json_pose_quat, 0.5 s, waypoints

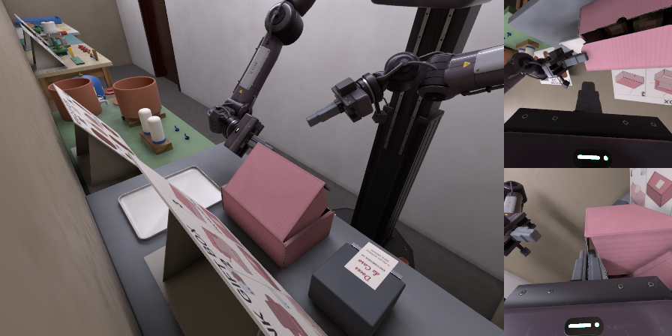R 486 -93 141, -8 99 -9, 77 0 -64, 2. L 410 -25 229, 71 -50 -50, 58 82 0, 0. Base. Camera 877 341 510, -50 -64 -59, -78 62 -2
{"right": {"position": [0.486, -0.093, 0.141], "rotation": [0.621, -0.656, -0.339, -0.263], "gripper": 0.002}, "left": {"position": [0.410, -0.025, 0.229], "rotation": [0.478, 0.261, 0.824, -0.153], "gripper": 0.000}, "base": [0.000, 0.000, 0.000]}

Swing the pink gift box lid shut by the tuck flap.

{"right": {"position": [0.484, -0.098, 0.143], "rotation": [0.633, -0.671, -0.309, -0.233], "gripper": 0.015}}
